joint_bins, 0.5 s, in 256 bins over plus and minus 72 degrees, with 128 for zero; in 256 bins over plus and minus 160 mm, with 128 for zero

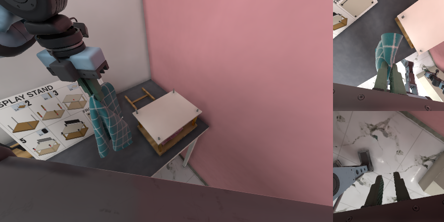R joints 31 48 -105 87 3 -38 99, 64 -316 502, 0 -1 -100, -1 -100 1, 22. L joints 123 55 -77 123 112 -106 73, 359 235 1165, 0 -1 -100, 1 -100 1, 7. Torso joints 473. Base. Head 8 50. Camera 145 11 1389, 64 9 -77, 14 -99 0

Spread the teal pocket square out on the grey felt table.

128 128 128 128 128 128 128 52 128 129 128 128 128 128 128 10 128 117 145 137 128 128
